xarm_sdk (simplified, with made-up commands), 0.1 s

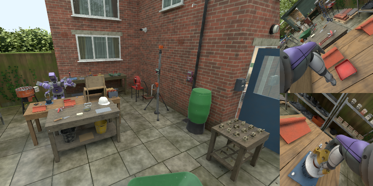R 514 -140 935, 1 -6 -100, 16 -99 6, 43, tips 15 17 124, 23 76 126, 7 73 126, -10 40 59. L 499 253 1098, 0 0 -100, -100 0 0, 72, tips 15 12 123, 15 -106 124, 6 -44 74, -10 -40 66. Base. Camera 4045 544 2097, -85 40 -34, 42 91 1
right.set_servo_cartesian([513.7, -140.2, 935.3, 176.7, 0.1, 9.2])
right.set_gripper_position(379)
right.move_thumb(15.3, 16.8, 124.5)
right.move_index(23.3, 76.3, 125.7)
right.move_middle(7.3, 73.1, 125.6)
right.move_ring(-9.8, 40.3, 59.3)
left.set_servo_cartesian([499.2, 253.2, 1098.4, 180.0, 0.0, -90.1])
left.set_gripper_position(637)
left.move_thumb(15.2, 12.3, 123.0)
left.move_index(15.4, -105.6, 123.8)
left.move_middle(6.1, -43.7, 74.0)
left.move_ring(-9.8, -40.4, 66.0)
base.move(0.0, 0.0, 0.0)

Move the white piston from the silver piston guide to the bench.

right.set_servo_cartesian([512.9, -139.9, 936.2, 176.7, 0.1, 9.1])
right.set_gripper_position(248)
right.move_thumb(17.1, 39.8, 119.4)
right.move_index(22.3, 64.1, 123.6)
right.move_middle(6.3, 60.5, 122.1)
right.move_ring(-9.8, 41.3, 56.9)
left.set_servo_cartesian([498.9, 253.3, 1098.6, 180.0, 0.0, -90.1])
left.move_thumb(15.1, 12.0, 123.1)
left.move_index(15.7, -105.7, 124.2)
left.move_middle(6.1, -43.7, 73.9)
left.move_ring(-9.8, -40.4, 65.9)
base.move(-0.1, 0.1, 0.0)
